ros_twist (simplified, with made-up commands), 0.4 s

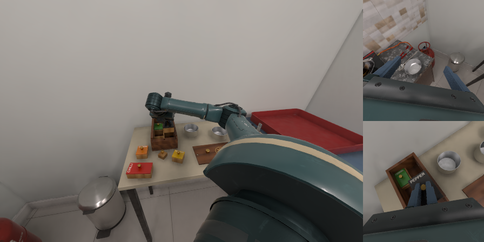R 519 -466 151, 29 -57 -77, -89 -45 0, 14. L 316 372 404, 86 11 -50, -11 -92 -38, 110. Base. Head -50 31. Camera 87 -69 495, 55 -66 -51, -77 -64 0

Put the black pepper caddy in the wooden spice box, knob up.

right_twist: {linear: {x: -0.003, y: -0.004, z: -0.014}, angular: {x: 0.00, y: 0.00, z: 0.00}}
right_gripper: {position: 0.000}
left_twist: {linear: {x: 0.000, y: 0.000, z: 0.000}, angular: {x: 0.00, y: 0.00, z: 0.00}}
left_gripper: {position: 0.110}
cmd_vel: {linear: {x: 0.000, y: 0.000}, angular: {z: 0.000}}
head: {pan: 0.00, tilt: 0.00}
